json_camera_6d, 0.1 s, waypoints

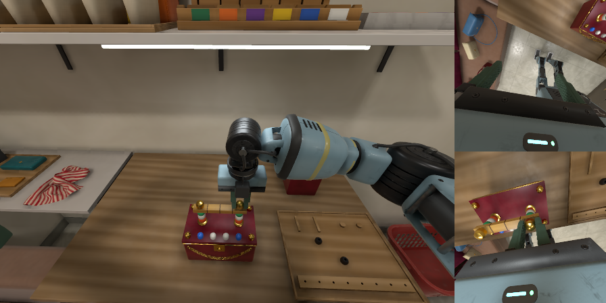R 34 141 491, 0 80 60, 100 2 -2, 21. L -326 103 200, 0 80 60, 99 -7 9, 110. Base. Head -7 37. Camera 1408, 0 -80 -60
{"right": {"position": [0.034, 0.141, 0.491], "rotation": [0.028, -0.603, 0.797, 1.000, 0.018, -0.022], "gripper": 0.021}, "left": {"position": [-0.326, 0.103, 0.200], "rotation": [-0.119, -0.600, 0.791, 0.993, -0.073, 0.094], "gripper": 0.110}, "base": [0.000, 0.000, 0.000], "head": [-0.121, 0.650]}

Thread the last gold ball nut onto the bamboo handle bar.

{"right": {"position": [0.034, 0.141, 0.491], "rotation": [0.631, -0.468, 0.619, 0.776, 0.382, -0.502], "gripper": 0.000}, "left": {"position": [-0.326, 0.103, 0.200], "rotation": [-0.121, -0.600, 0.791, 0.993, -0.074, 0.096], "gripper": 0.110}, "base": [0.000, 0.000, 0.000], "head": [-0.138, 0.654]}
